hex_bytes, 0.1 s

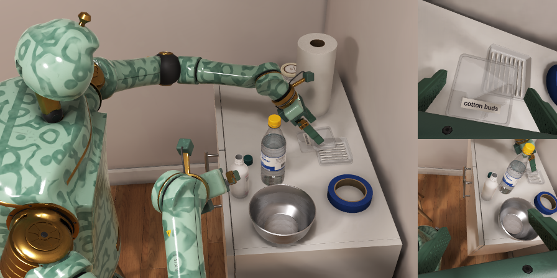R -44 812 752, 20 67 72, 93 -37 8, 110. L 245 1013 1144, 63 76 -13, 2 -19 -98, 110. Camera 1870, -4 67 74, 100 5 0

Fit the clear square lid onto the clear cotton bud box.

8008008008008008000007CB80285A82182F81F006
